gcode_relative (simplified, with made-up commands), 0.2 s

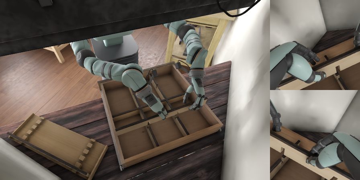R 740 41 936, 13 43 -89, 99 0 14, 3, tips 13 31 105, 17 47 105, 4 47 106. L 738 155 941, 17 -45 -88, -99 -7 -15, 27, tips 13 -20 105, 18 -59 106, 4 -60 105. Base. Camera 997 -155 1452, -62 19 -76, 33 94 -3

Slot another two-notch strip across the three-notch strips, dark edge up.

T1 G91 G1 X-0.1 Y0.3 Z0.1 A0.0 B0.0 C0.0 S0.0
T2 G91 G1 X0.3 Y0.0 Z-4.3 A-0.3 B0.7 C0.0 S18.3
T2 M100 (thumb) 0.1 -3.1 0.0
T2 M100 (index) 0.0 4.6 0.0
T2 M100 (middle) 0.0 3.9 0.0
